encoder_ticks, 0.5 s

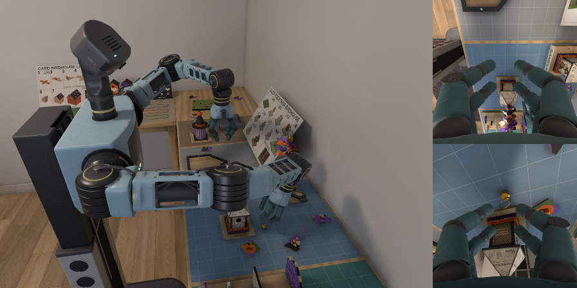R joints 88 9 -111 49 -60 84 -38, 523 -61 928, -32 11 -94, -30 -95 -1, 29, tips 18 -22 131, 19 22 131, -19 22 131, -19 -22 131. L joints 115 52 -100 116 -73 93 62, 412 188 1111, 0 0 -100, 100 -2 0, 24, tips 18 20 131, 19 -20 131, -19 -21 131, -19 20 131. Torso joints 746. Base. Camera 248 -726 1636, 13 85 -52, 99 -16 -1
3054,2150,781,2604,1367,3002,1616,29,18,-22,131,19,22,131,-19,22,131,-19,-22,131,3355,2640,911,3366,1222,3102,2748,24,18,20,131,19,-20,131,-19,-21,131,-19,20,131,746,0,0,2048

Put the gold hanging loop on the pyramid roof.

3008,2136,747,2612,1363,2948,1603,29,18,-23,131,19,23,131,-19,22,131,-19,-22,131,3355,2640,911,3366,1222,3101,2748,24,18,20,131,19,-21,131,-19,-21,131,-19,20,131,746,0,0,2048
